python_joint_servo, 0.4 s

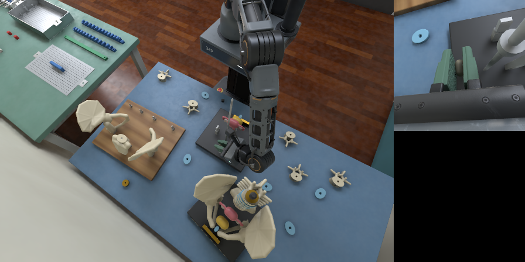R joints -45 80 62 -40 83 -29, 465 235 99, 7 -82 -57, -100 -9 0, 13. Torso joints 583. Base. Camera 696 382 868, -26 -32 -91, -65 76 -7
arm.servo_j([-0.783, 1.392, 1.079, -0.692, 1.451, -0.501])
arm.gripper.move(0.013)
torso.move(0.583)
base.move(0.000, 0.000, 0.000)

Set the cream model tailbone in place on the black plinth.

arm.servo_j([-0.782, 1.391, 1.086, -0.690, 1.437, -0.495])
arm.gripper.move(0.028)
